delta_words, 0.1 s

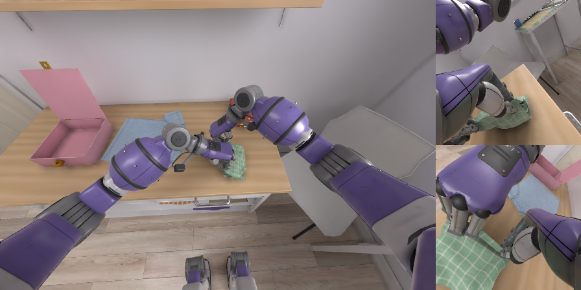R 22 482 342, 17 99 1, -98 17 -3, 0, tips 16 37 124, 22 48 125, 4 46 124, -12 47 121. L 30 481 241, 22 98 2, -97 22 -4, 0, tips 14 -37 125, 22 -50 126, 3 -49 126, -12 -47 122. Base. Head -5 55. Camera 1308, 0 82 57, 100 0 0

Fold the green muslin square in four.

R left 15 down 14 near 1 ccw 1 tipright 3t506542476i495474486m501490494r500500500 L left 16 down 15 near 2 tipright 3 open 1t507454473i495527485m503515492r500500500 B500500500
